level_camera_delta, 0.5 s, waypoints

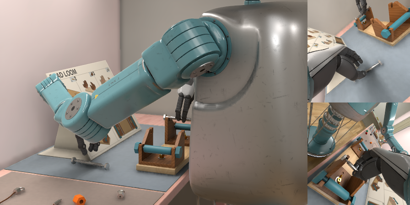R 96 357 1592, -18 98 7, -33 0 -95, 8, tips 16 35 124, 24 58 126, 6 58 125. L -191 416 1419, 14 99 -8, -46 0 -89, 26, tips 15 -26 124, 24 -68 125, 6 -67 125. Base. Camera 471, 0 19 98, 100 0 0

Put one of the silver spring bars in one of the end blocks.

R500510500500500500492t500507498i499496499m500497499 L500500500500500500499t500499500i500500500m501500500 B500500500
